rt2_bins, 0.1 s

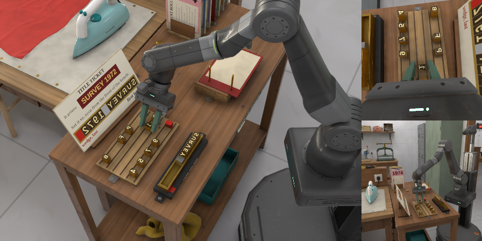R 626 -71 38, 27 45 -85, 86 -52 0, 32. Base. Camera 533 726 1124, -1 -60 -80, -100 2 -1

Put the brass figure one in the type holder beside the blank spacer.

0 128 128 128 128 128 128 220 128 128 128
